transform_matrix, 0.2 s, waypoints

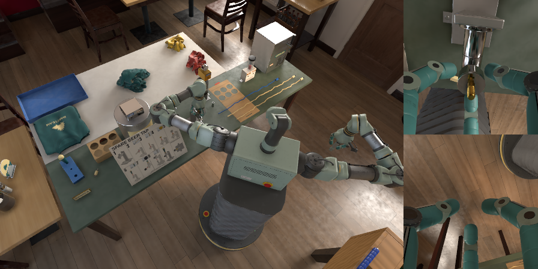R 318 -408 266, 0 0 -100, 0 100 0, 31, tips 0 -24 147, 20 12 147, -20 12 146. L 361 421 183, 0 0 -100, 100 2 0, 39, tips 0 27 146, 24 -14 147, -24 -14 147. Base. Camera -533 151 1385, 52 14 -85, 30 -95 3
right matrix: -1.000 0.002 -0.004 0.318 0.002 1.000 0.000 -0.408 0.004 0.000 -1.000 0.266; gripper: 0.031; thumb: 0.000 -0.024 0.147; index: 0.020 0.012 0.147; middle: -0.020 0.012 0.146
left matrix: -0.017 1.000 0.002 0.361 1.000 0.017 0.000 0.421 0.000 0.002 -1.000 0.183; gripper: 0.039; thumb: 0.000 0.027 0.146; index: 0.024 -0.014 0.147; middle: -0.024 -0.014 0.147
base: 0.000 0.000 0.000

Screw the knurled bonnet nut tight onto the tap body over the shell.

right matrix: -1.000 0.002 -0.003 0.318 0.002 1.000 0.000 -0.408 0.003 0.000 -1.000 0.266; thumb: 0.000 -0.023 0.146; index: 0.021 0.011 0.146; middle: -0.021 0.012 0.146
left matrix: -0.580 0.815 0.000 0.361 0.815 0.580 0.001 0.421 0.001 0.001 -1.000 0.183; thumb: 0.000 0.028 0.147; index: 0.024 -0.013 0.147
